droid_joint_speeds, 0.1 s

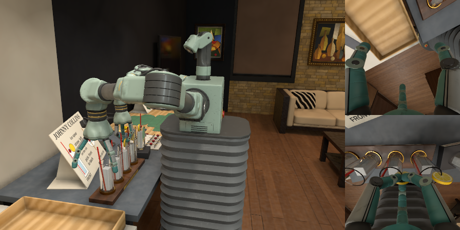R joints 101 14 -105 107 -105 90 4, 410 -5 183, -8 0 -100, -52 -86 4, 4, tips 0 -10 145, 8 1 144, -11 6 147. L joints 1 110 0 124 -102 96 -87, 320 439 272, 0 0 -100, 0 -100 0, 142, tips 0 82 147, 71 -41 147, -71 -41 147. Torso joints 440. Base. Camera -93 1225 670, 20 -94 -26, -98 -21 1

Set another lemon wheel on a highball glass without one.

[0.00, 0.00, 0.00, 0.00, 0.00, 0.00, 0.00, 0.96, 0.000, -0.031, 0.001, 0.010, 0.010, -0.010, -0.021, 0.011, 0.001, 0.00, 0.00, 0.00, 0.00, 0.00, 0.00, 0.00, 0.00, 0.000, 0.000, 0.000, 0.000, 0.000, 0.000, 0.000, 0.000, 0.000, 0.000, 0.000, 0.000, 0.00]
